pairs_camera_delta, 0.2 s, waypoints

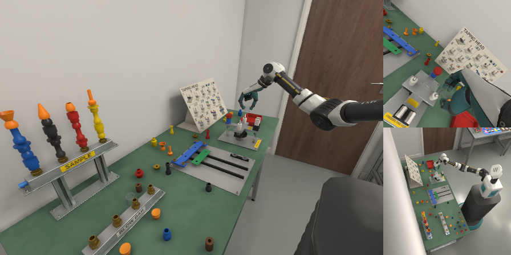R 309 -112 949, 1 90 43, -89 -19 42, 25, tips 15 28 124, 24 68 125, 6 67 124, -10 43 56, -22 42 51. Base. Camera 510, -1 -90 -44

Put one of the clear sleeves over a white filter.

position x=-4 y=+4 z=-1 rotation rx=+0.1 ry=+0.0 rz=-0.1 grip=-15 thumb thumb_x=+1 thumb_y=+14 thumb_z=-4 index index_x=-1 index_y=-7 index_z=-2 middle middle_x=+0 middle_y=-6 middle_z=-2 ring ring_x=+0 ring_y=+0 ring_z=+0 little little_x=+1 little_y=+0 little_z=+0 | base forward=+0 left=+0 turn_left=+0.0
